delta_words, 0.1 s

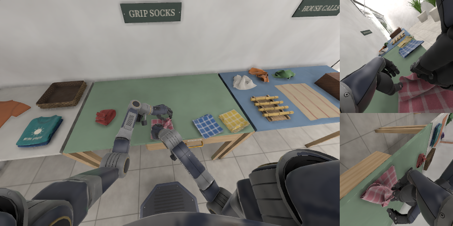R -42 614 341, 25 63 74, -93 36 0, 0, tips 12 42 124, 22 51 126, 1 50 127, -13 47 122, -28 49 109. L -17 631 446, 37 92 10, -89 38 -23, 25, tips 15 -27 124, 21 -67 125, 4 -67 125, -13 -66 121, -28 -68 109. Base. Camera 1492, 0 79 61, 100 0 0

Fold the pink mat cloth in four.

R left 2 down 1 tipright 1t507533483i497480491m504487493r500501500l500501500 L right 2 away 1 tipaway 0 close 2t500499500i500500500m500500500r500499500l499500501 B500500500
